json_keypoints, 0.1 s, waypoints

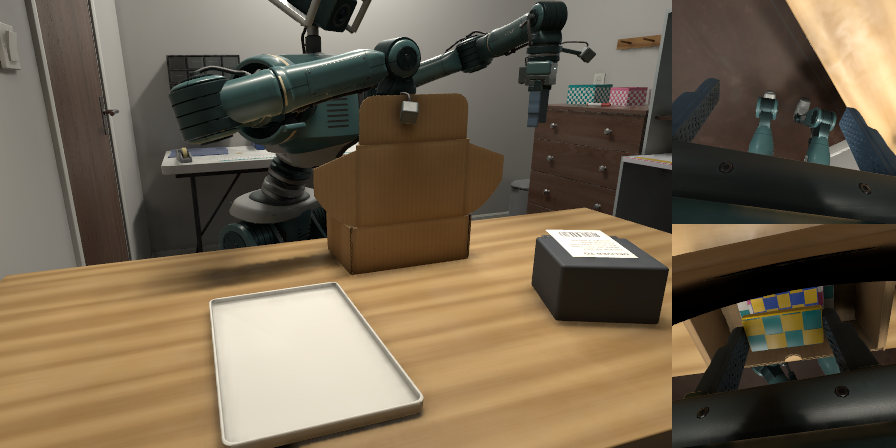R 370 -282 114, 1 0 -100, -63 -77 -1, 67. L 523 144 202, 0 0 -100, 0 -100 0, 110. Base. Camera 681 -991 288, -50 82 -29, 86 51 -2
{"right": {"points": [369.0, -282.2, 233.6, 397.7, -248.1, 114.0, 342.6, -315.3, 113.2]}, "left": {"points": [522.6, 143.8, 321.8, 522.8, 78.8, 201.8, 522.7, 208.8, 201.8]}, "base": [0.0, 0.0, 0.000]}

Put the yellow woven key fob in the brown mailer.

{"right": {"points": [370.0, -282.6, 208.9, 395.5, -252.2, 89.3, 346.8, -311.9, 88.6]}, "base": [-0.5, 0.1, 0.000]}
